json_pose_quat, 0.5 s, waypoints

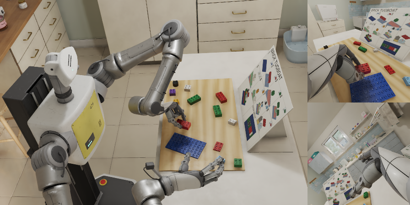R 635 -130 272, 23 96 -14, 97 -21 15, 104, tips 9 -10 133, 25 112 135, 7 113 135, -11 113 131. L 476 167 105, 54 -9 -84, -19 -98 -2, 13, tips 15 -31 134, 17 -72 135, 7 -48 68, -11 -47 61. Camera 790 -843 1216, -29 68 -68, 95 29 -11
{"right": {"position": [0.635, -0.130, 0.272], "rotation": [0.366, -0.556, -0.508, -0.546], "gripper": 0.104, "thumb": [0.009, -0.010, 0.133], "index": [0.025, 0.112, 0.135], "middle": [0.007, 0.113, 0.135], "ring": [-0.011, 0.113, 0.131]}, "left": {"position": [0.476, 0.167, 0.105], "rotation": [0.019, 0.954, -0.094, 0.285], "gripper": 0.013, "thumb": [0.015, -0.031, 0.134], "index": [0.017, -0.072, 0.135], "middle": [0.007, -0.048, 0.068], "ring": [-0.011, -0.047, 0.061]}}

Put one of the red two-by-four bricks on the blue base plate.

{"right": {"rotation": [0.366, -0.557, -0.509, -0.545]}, "left": {"position": [0.463, 0.126, 0.045], "rotation": [0.023, 0.954, -0.106, 0.279], "gripper": 0.000, "thumb": [0.019, -0.065, 0.120], "index": [0.022, -0.038, 0.120]}}
